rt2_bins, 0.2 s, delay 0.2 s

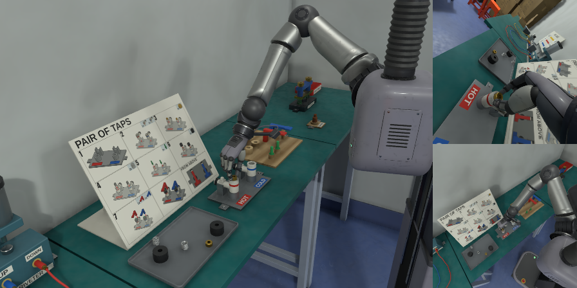R 426 -63 82, 2 3 -100, 48 87 4, 6, tips 13 26 104, 13 52 105, 6 37 56, -8 35 50. Base. Camera 228 861 639, 23 -87 -43, -97 -25 -3

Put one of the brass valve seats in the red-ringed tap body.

0 128 128 128 128 128 128 225 128 126 128 128 131 128 128 128 128 128 128 128 128 128 128
